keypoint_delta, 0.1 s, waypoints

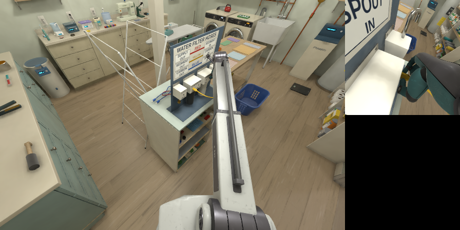R 299 585 885, -31 94 10, 78 20 59, 0, tips 13 35 105, 18 63 105, 7 33 70, -7 29 64, -17 31 56. Base. Head 0 49. Camera 1682, 0 75 66, 100 0 0

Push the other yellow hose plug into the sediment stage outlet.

R499500500498500498506501503t500497499i500500499m500500500r500500500l500500500 B500500500 E501495
